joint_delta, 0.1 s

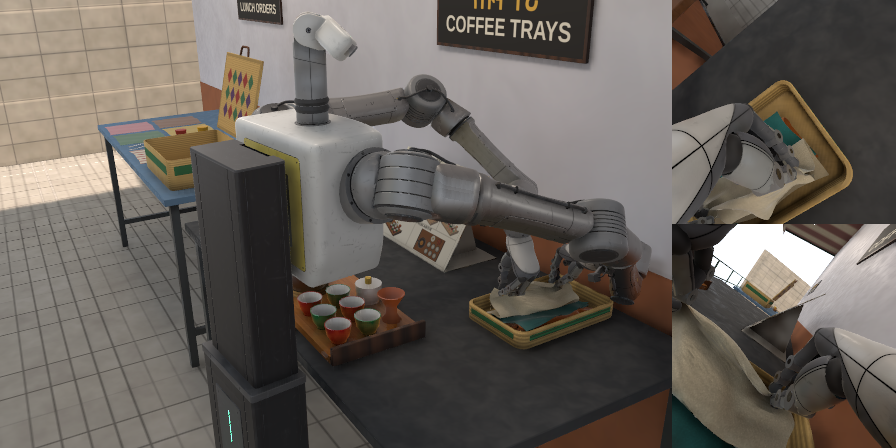R joints 66 35 -107 50 15 52 54, 714 -78 65, 4 48 -88, 7 87 48, 0, tips 17 42 135, 26 55 136, 6 55 136, -11 46 60. L joints 98 16 -119 73 -59 43 146, 542 -59 85, 4 50 -87, 7 86 50, 0, tips 18 -45 134, 27 -56 136, 8 -55 135, -11 -46 60. Torso joints 784. Base. Camera -579 -1065 828, 50 79 -36, 83 -55 -4

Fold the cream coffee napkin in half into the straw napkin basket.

R505507488501488494506500t503524490i496488495m500489494r500499501 L485497505494500486493500t502483493i496512495m498509495r500501501 B500500500
